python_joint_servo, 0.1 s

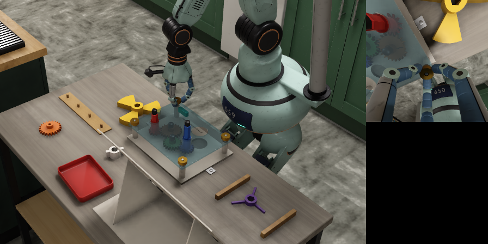R joints 12 -1 141 4 29 133, 255 -60 69, -1 0 -100, -85 -52 1, 21, tips 0 -19 146, 15 10 146, -16 10 146. Torso joints 165. Base. Camera 1171 1030 1115, -51 -59 -63, -77 64 2
arm.servo_j([0.214, -0.015, 2.468, 0.077, 0.509, 2.316])
arm.gripper.move(0.021)
arm.move_thumb(0.000, -0.019, 0.146)
arm.move_index(0.015, 0.010, 0.146)
arm.move_middle(-0.016, 0.010, 0.146)
torso.move(0.165)
base.move(0.000, 0.000, 0.000)

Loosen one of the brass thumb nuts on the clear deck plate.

arm.servo_j([0.219, -0.015, 2.468, 0.089, 0.511, 1.791])
arm.gripper.move(0.006)
arm.move_thumb(0.000, -0.003, 0.139)
arm.move_index(-0.002, -0.003, 0.135)
arm.move_middle(0.002, -0.001, 0.135)
